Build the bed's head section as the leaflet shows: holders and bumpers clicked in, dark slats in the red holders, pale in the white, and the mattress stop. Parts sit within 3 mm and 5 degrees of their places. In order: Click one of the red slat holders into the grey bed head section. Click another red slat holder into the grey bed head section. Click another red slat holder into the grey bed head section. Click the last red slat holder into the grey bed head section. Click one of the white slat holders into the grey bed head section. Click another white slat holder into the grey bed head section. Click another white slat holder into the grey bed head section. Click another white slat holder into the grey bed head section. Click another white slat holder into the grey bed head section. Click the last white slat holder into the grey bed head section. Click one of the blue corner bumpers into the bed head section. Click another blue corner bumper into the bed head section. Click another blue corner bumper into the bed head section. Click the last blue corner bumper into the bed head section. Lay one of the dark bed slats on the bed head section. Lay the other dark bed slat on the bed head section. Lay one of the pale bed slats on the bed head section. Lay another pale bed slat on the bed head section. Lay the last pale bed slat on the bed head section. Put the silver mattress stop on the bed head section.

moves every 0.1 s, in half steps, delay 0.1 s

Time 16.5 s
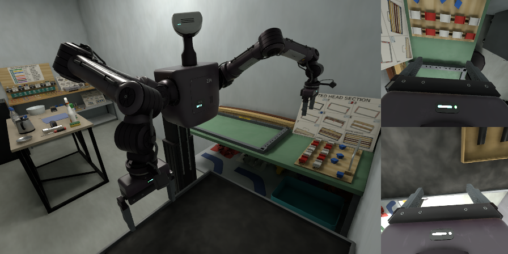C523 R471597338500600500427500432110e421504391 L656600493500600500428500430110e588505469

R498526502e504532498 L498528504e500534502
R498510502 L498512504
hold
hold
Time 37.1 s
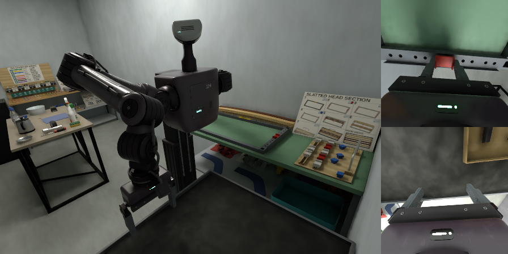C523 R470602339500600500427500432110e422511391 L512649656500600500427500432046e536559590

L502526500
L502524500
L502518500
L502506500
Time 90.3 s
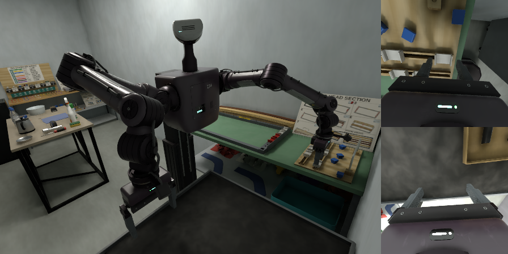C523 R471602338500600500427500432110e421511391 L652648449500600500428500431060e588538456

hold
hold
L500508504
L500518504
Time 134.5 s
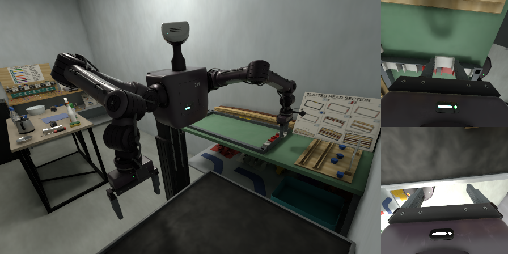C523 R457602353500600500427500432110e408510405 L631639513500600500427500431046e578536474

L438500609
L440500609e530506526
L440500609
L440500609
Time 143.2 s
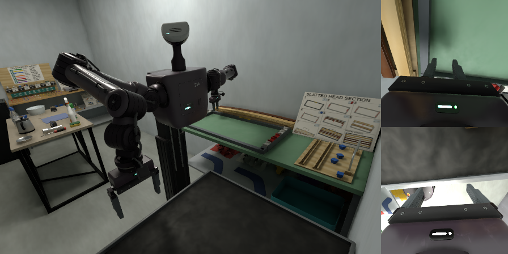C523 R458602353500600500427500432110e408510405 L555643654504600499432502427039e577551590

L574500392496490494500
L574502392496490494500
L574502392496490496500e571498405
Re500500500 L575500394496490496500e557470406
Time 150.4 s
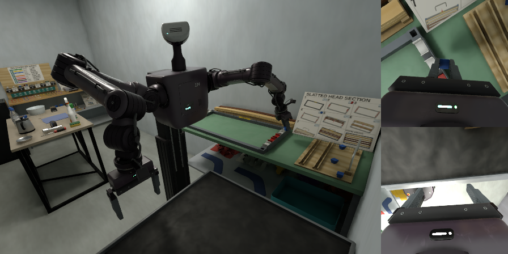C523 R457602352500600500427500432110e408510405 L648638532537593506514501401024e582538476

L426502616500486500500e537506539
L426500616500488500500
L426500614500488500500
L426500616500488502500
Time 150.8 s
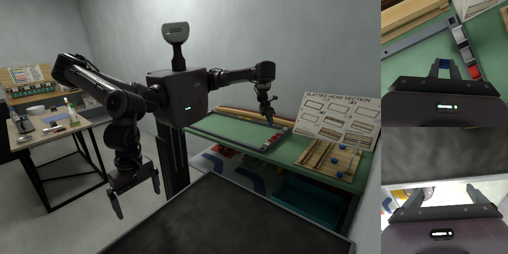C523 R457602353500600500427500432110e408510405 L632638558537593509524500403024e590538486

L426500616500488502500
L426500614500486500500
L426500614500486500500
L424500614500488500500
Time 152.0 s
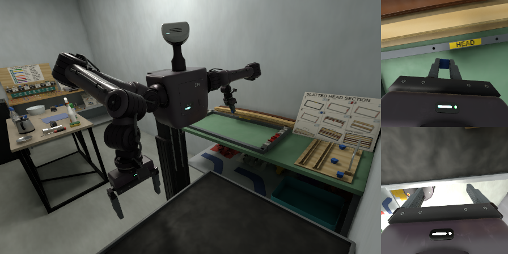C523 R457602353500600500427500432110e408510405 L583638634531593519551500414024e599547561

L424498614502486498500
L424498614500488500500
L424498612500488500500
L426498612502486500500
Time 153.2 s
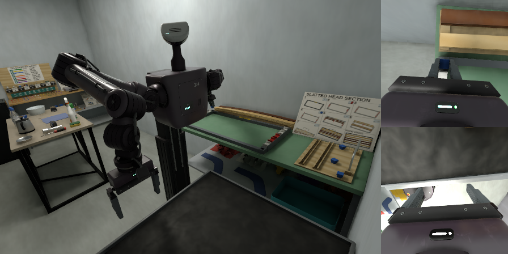C523 R457602353500600500427500432110e408510405 L546643688527593526568500426024e548558603

L502508500500498500500
hold
hold
L500508500
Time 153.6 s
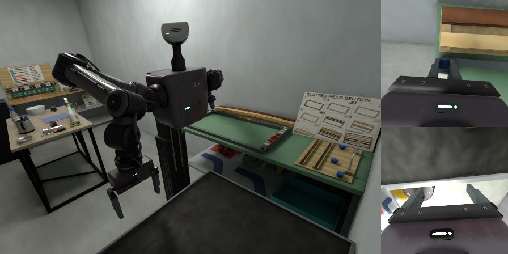C523 R457602353500600500427500432110e408510405 L547644689527593526568500427024e547559603

L500516500
L498516498
L498514498
L498510500
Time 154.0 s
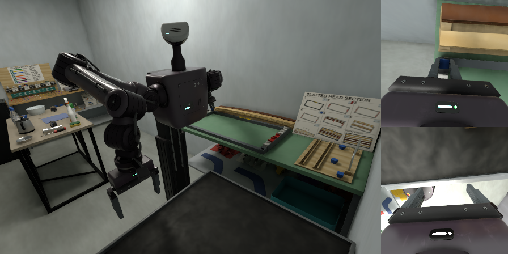C523 R457602353500600500427500432110e408510405 L546648688527593526568500427024e546561603

L500506500
hold
hold
hold
L500506500
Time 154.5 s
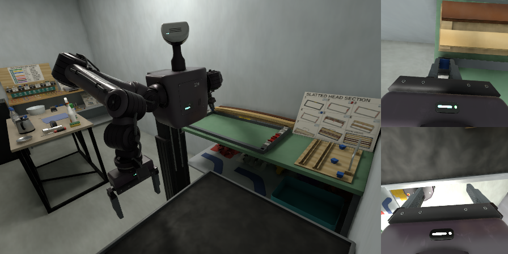C523 R457602353500600500427500432110e408510405 L546649688527593526568501427024e545561603

L500514500
L500516500
L500516500
L500518500
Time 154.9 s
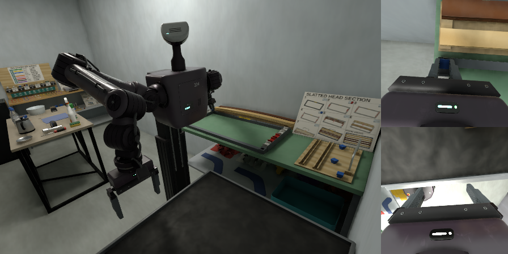C523 R457602353500600500427500432110e409510405 L546651689527593526568501427024e544562603

L500522500
hold
hold
L502508498
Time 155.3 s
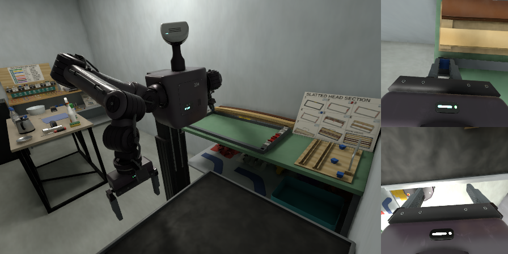C523 R457602352500600501427500432110e408510405 L546651689527592527568501427024e543563603

L502496498
L500494498
hold
hold
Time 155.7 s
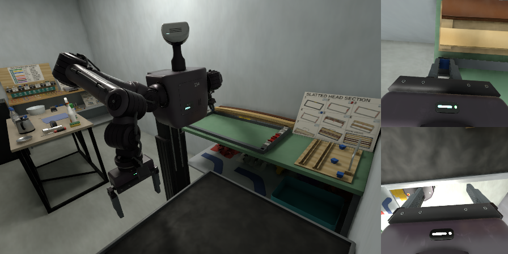C523 R457602353500600500427500432110e409510405 L546651689527593526568501427024e545562603

hold
L500498498
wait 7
L500498498500500500510
L500498498500500500507
hold
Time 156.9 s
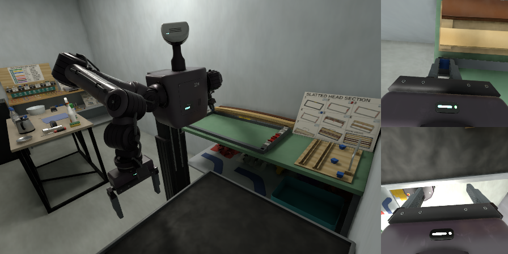C523 R457602353500600500427500432110e408510405 L546651689527593526568501427024e545562603

hold
hold
hold
hold
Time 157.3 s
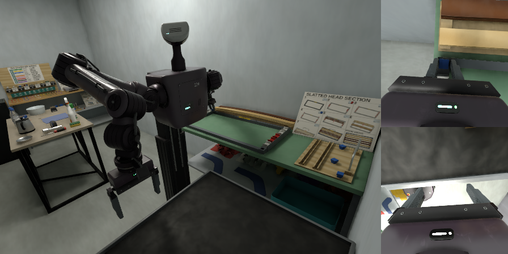C523 R457602353500600500427500432110e408510405 L547651688527593526568501427031e545562603

L498490500
L500476500
L504466494500502500500
L507462485500504500509
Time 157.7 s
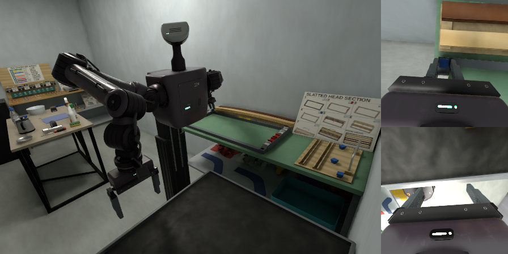C523 R457602353500600500427500432110e408510405 L547648688527593526568501427031e546561603

L514470469500506500500
L524486446500508500500
L538496421500512500500
L547500400498518502500
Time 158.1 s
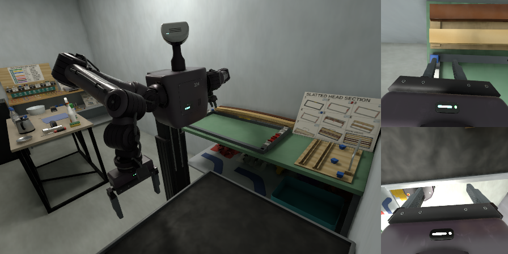C523 R457602353500600500427500432110e408510405 L551643679528593525564501423040e558557600

L554500384498520502500
L557500376500520500500
L557500372498522500500
L557500372498522502500
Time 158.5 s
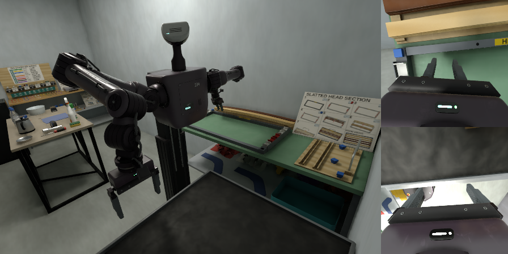C523 R458602353500600500427500432110e408510405 L565642650531593520550502413040e585552583

L559502373498522502500
L559502371498522502500
L557502372498522502500
L557502374498522500500e541462407
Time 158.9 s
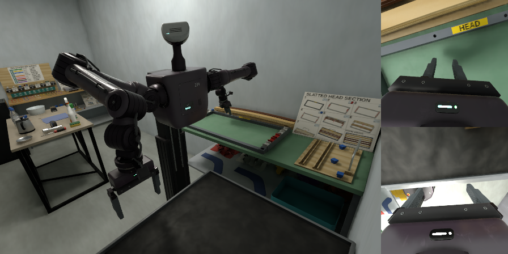C523 R458602353500600500427500432110e408510405 L576642625533593516537503407040e596548568

L559502373498522500500
L559500373498522502500
L557500374498522502500
L555500374498522500500
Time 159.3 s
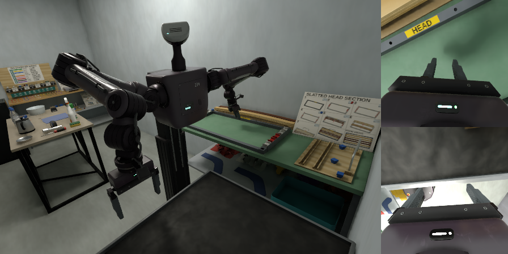C523 R457602353500600500427500432110e408510405 L589643596534594510520503402040e604539545

L555500376498522500500
L557500376498522502500e480474361
L557500376500522502500e465482352
L555500376500520502500
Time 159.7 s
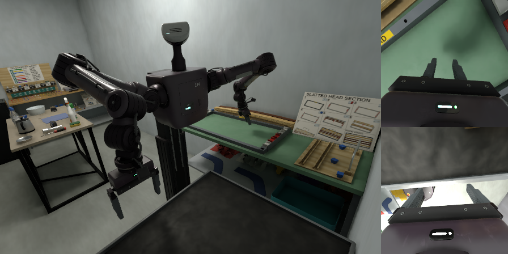C523 R457602353500600500427500432110e408510405 L602643568534594503504502400040e603532517

L557498374498520500500
L557498376498522500500
L555500376500522502500
L557500376500522502500
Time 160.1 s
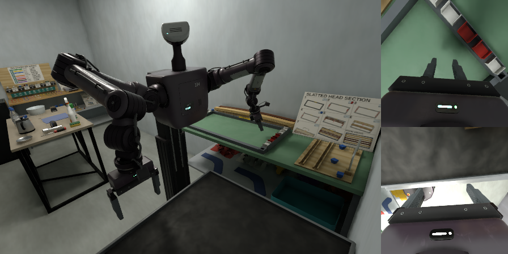C523 R457602353500600500427500432110e408510405 L615643539533594498487502401040e590526490

L557498376500522500500e436486442
L557498376498520500500e447490458
L559500375498520500500e455498465
L557500378500522502500e468504474
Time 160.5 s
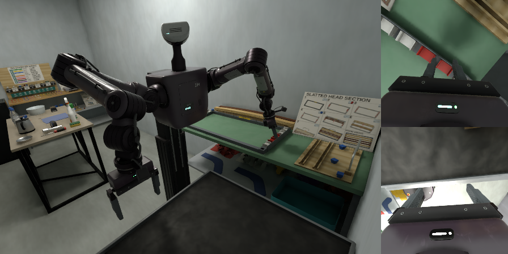C523 R457602352500600500427500432110e408510405 L628643511532594492471502404040e575523476

L557498378500522502500
L557500378498522500500
L557502376498522500500
L557498378500522500500
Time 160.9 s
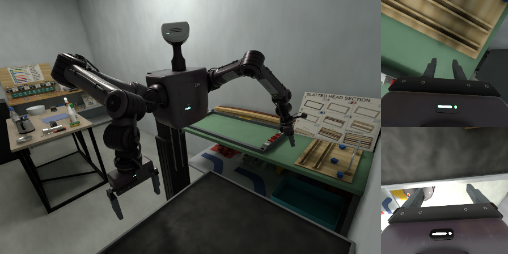C523 R457602352500600500427500432110e408510405 L640643482529595487455501410040e570525471

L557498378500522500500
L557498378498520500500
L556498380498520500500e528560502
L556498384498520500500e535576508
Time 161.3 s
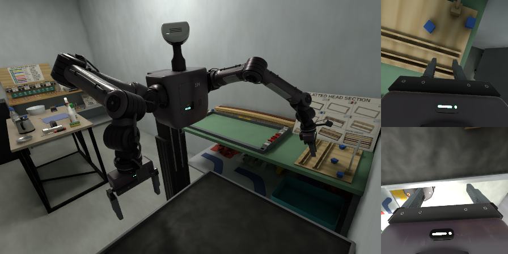C523 R457602352500600500427500432110e408510405 L653643454526595483442501419040e573532471

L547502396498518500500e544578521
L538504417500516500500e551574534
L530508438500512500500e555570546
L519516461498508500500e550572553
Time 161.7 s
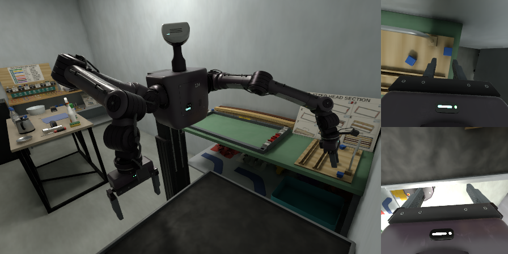C523 R457602352500600500427500432110e408511406 L663644432522595480431501427040e581548474

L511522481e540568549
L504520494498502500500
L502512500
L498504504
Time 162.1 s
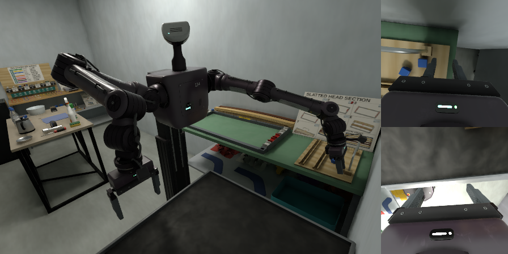C523 R457602353500600500427500432110e408510405 L666649427522595479429500429040e590562485

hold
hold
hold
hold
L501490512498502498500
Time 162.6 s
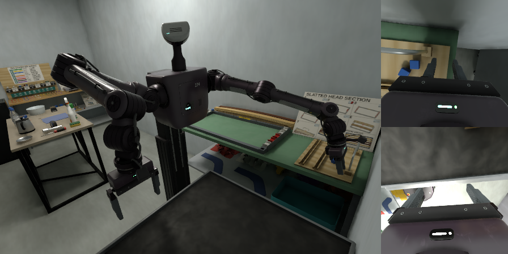C523 R457602352500600500427500432110e408510405 L666649427522595479429500429040e590562485

L508484522498506498500
L517486537498508498500
L528494550496512496500
L536496558494514496500
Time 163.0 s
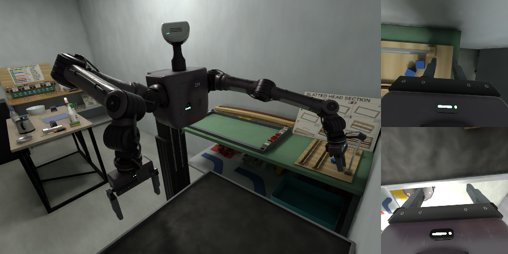C523 R457602352500600500427500432110e408510405 L668647431522595477427500432040e590559484

L536498560494514496500
L528498548496512496500
L516498531498508496500
L505502516
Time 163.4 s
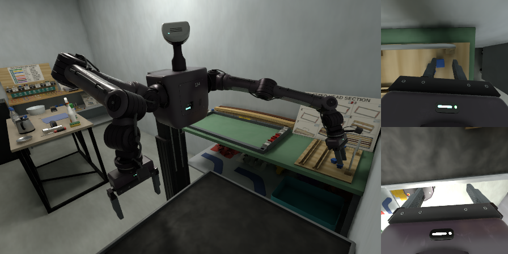C523 R458602353500600500427500432110e408510405 L677647442522593471420500440040e595560492

L498504506
L494506504
L494506506
L494504504
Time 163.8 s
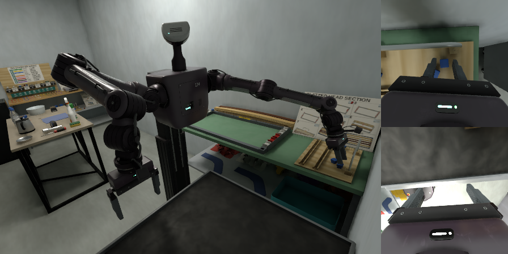C523 R457602353500600500427500432110e408510405 L678648443522593470419501441040e596562495

hold
hold
hold
hold
L494504504
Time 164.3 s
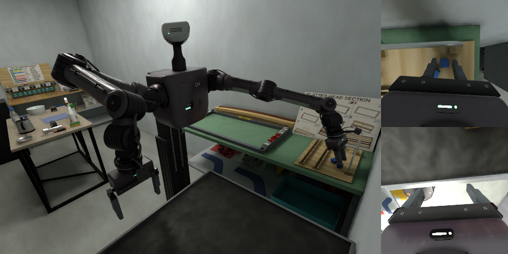C523 R457602353500600500427500432110e408510405 L678649443522593470419501441040e597563496

L492512505
L492518505
L492516503500500500460
L494510506e500512506
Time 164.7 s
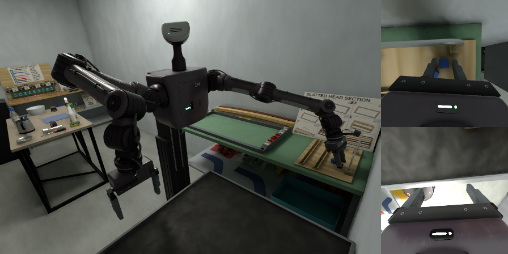C523 R457602353500600500427500432110e408510405 L678652443522593470419501441040e597566497

Le500502498
hold
L494498502
hold
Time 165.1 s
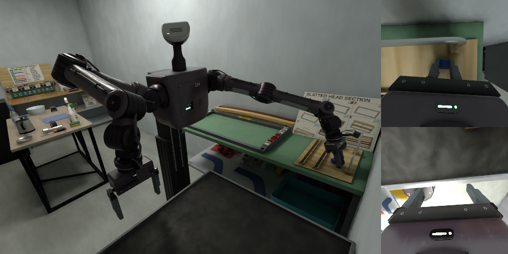C523 R457602353500600500427500432110e408510405 L678653443522593470419501441024e597567498

hold
hold
hold
Le500496494
Le497490488
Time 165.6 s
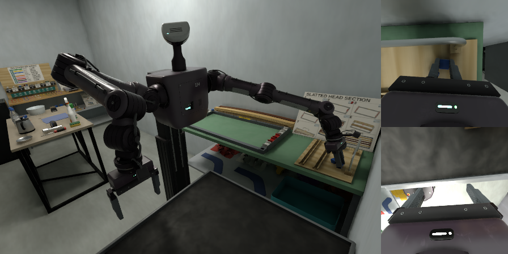C523 R457602353500600500427500432110e408510405 L678653443522593470419501441024e597567498

L494498504e497488488
L494494504e499488492
L494484502
L494468502
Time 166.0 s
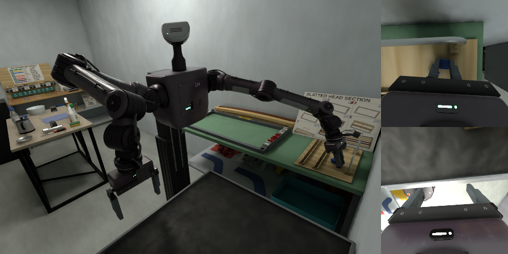C523 R457602352500600500427500432110e408510405 L678653444522593471419501441024e596564495

L492446505
L484436507
L471446516
L456464529
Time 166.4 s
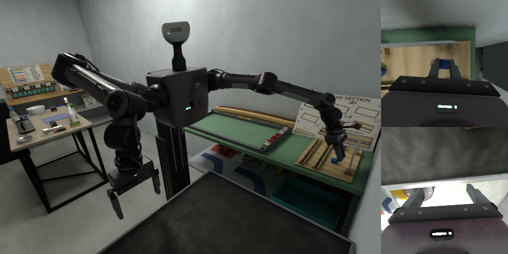C523 R457602353500600500427500432110e408510405 L676642444523593470419501441024e593552488

L439484542500498502500
L425496551500496502500
L412500560500494500500
L401500567
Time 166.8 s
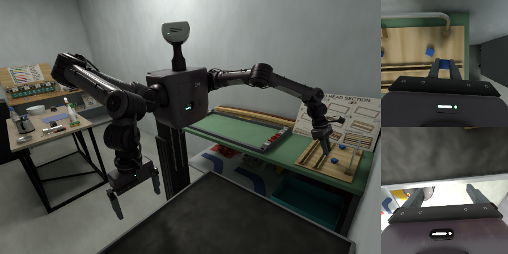C523 R457602352500600500427500432110e408510405 L662638454523593470421500439024e582540476

L393500572502496502500
L393502574502494502500
L393502574500494502500e451470481
L393502574500496502500e470444504
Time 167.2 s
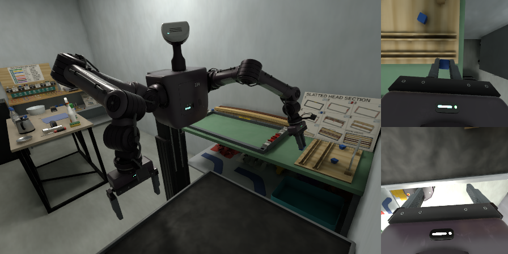C523 R457602352500600500427500432110e408510405 L638638469525593472423501436024e566533466

L391504574500496502500e483434517
L391504572500496502500e487446517
L399502567502496502500e493454521
L410502559502496502500e499462520
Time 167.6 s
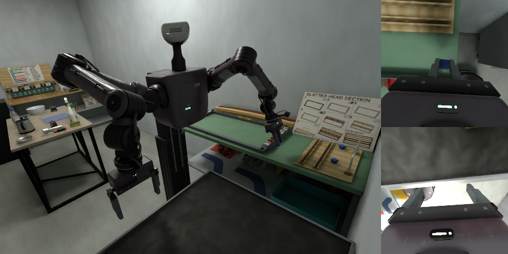C523 R457602353500600500427500432110e408510405 L615638485526593472425501434024e560520468

L427506547500496502500e505482512
L448510536
L472520522
L489526511
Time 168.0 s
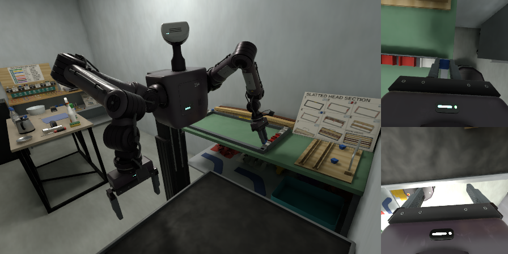C523 R457602353500600500427500432110e408510405 L600640494526593473426501432024e562517471

L496524504
L500516502
hold
hold
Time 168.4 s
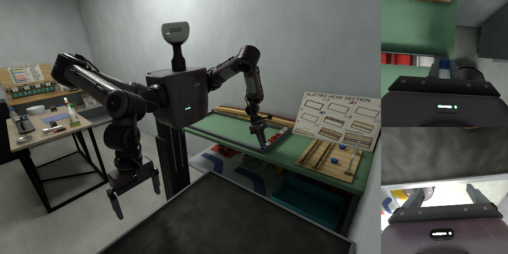C523 R457602352500600500427500432110e408510405 L600644494526593473426501432024e564520470

hold
hold
L500500504
L500500506
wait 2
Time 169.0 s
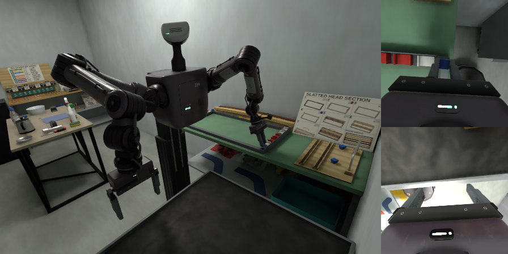C523 R457602352500600500427500432110e408510405 L600644494526593473426501432024e564520470

hold
L500510502
L502520500
L502520502
L502514502
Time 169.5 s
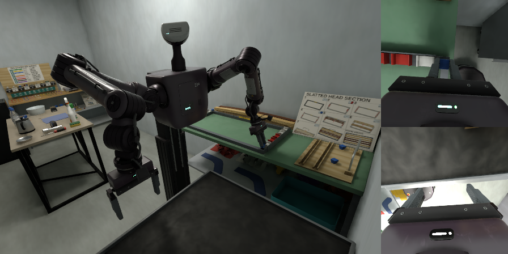C523 R457602352500600500427500432110e408510405 L600646494526593473427501432024e566522470

L500510502
L498506502
hold
hold
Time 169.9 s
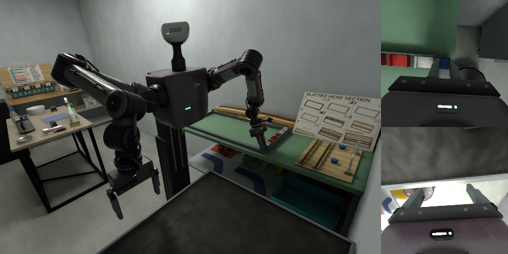C523 R457602352500600500427500432110e408510405 L600649494526593473427501432024e567524470

hold
L500506502
L500514502
L500518504
L500516504
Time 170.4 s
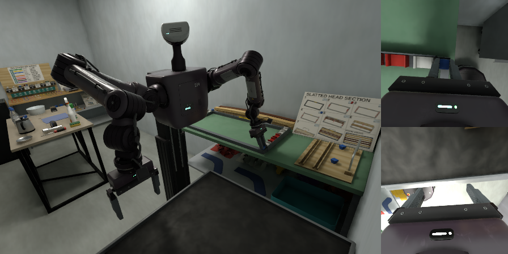C523 R457602353500600500427500432110e408510405 L600651494526593473426501432024e568526469

L500518502
L500522502
hold
L500520504
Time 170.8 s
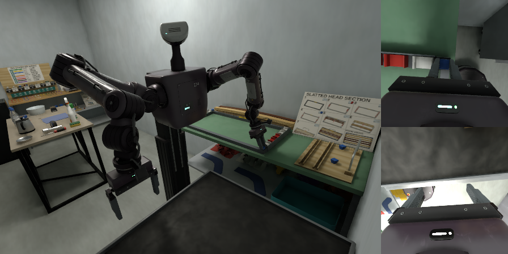C523 R457602353500600500427500432110e408510405 L600651494527592473426502432024e568527469

L500508504
L500498504
L500494504
hold
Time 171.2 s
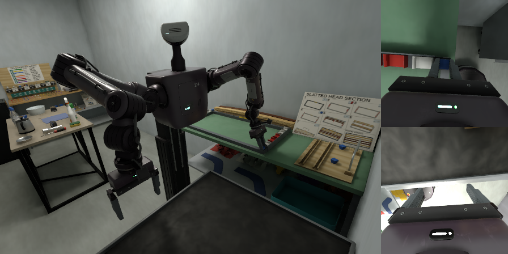C523 R458602352500600500427500432110e408510405 L600651494526593473426501432024e568527469

hold
hold
L498498502500500500500
hold
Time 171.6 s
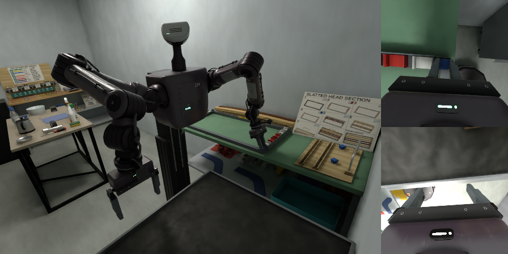C523 R457602352500600500427500432110e408510405 L600651494526593473426501432024e568526469

hold
hold
L500500502
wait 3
L500500502500500500510
L500500502500500500507
hold
hold
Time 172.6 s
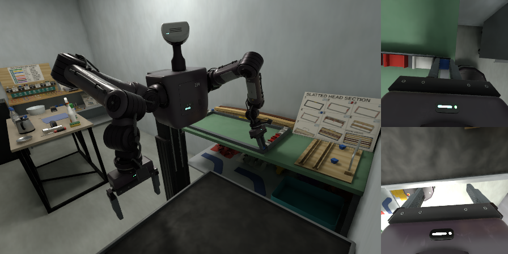C523 R457602353500600500427500432110e408510405 L600651494526593473427501432024e567526469

hold
L500490504
L500478504
L502468504
